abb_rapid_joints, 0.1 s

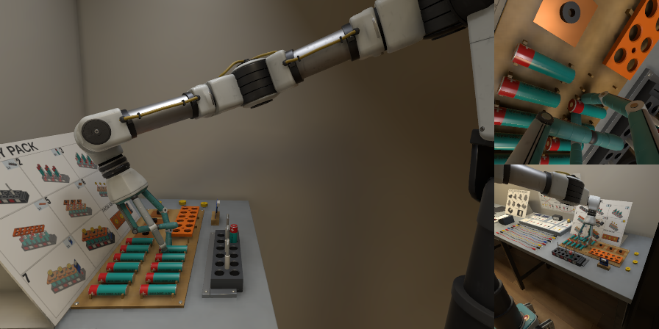R joints 65 29 -85 56 88 -96 -153, 548 -287 17, -46 0 -89, -89 -1 46, 43, tips 0 53 154, 13 7 202, -15 7 202. Torso joints 518. Base. Camera 405 304 351, -8 -98 -21, -100 7 5
MoveAbsJ [64.8,28.7,-84.8,56.3,87.5,-96.1,-152.7], vmax, fine, tool0;
g_MoveTo 43.1;
Set_thumb [0.0,53.2,154.1];
Set_index [12.7,6.7,201.7];
Set_middle [-14.6,7.4,202.1];
Set_torso [518.1];
Set_base [0.0,0.0,0.0];

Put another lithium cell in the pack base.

MoveAbsJ [65.1,29.2,-84.6,57.3,87.7,-96.5,-152.2], vmax, fine, tool0;
g_MoveTo 28.6;
Set_thumb [0.0,53.2,153.9];
Set_index [7.5,4.6,200.2];
Set_middle [-7.9,4.9,200.2];
Set_base [0.0,-0.1,0.0];
